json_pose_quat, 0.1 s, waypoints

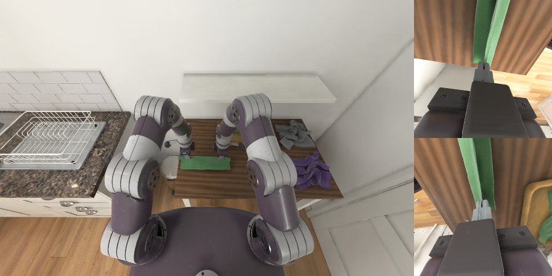R 458 -78 104, 1 0 -100, 100 1 1, 2. L 462 110 105, 0 1 -100, -100 1 0, 2. Base. Head 0 52. Camera 19 0 840, 61 0 -79, 0 -100 0
{"right": {"position": [0.458, -0.078, 0.104], "rotation": [0.002, 0.705, 0.710, 0.005], "gripper": 0.002}, "left": {"position": [0.462, 0.110, 0.105], "rotation": [0.002, -0.705, 0.709, 0.005], "gripper": 0.002}, "base": [0.000, 0.000, 0.000], "head": [0.001, 0.908]}

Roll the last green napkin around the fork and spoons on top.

{"right": {"position": [0.473, -0.077, 0.100], "rotation": [0.003, 0.704, 0.710, 0.004], "gripper": 0.000}, "left": {"position": [0.477, 0.110, 0.101], "rotation": [0.000, -0.708, 0.707, 0.003], "gripper": 0.000}, "base": [0.000, 0.001, 0.000], "head": [0.012, 0.904]}
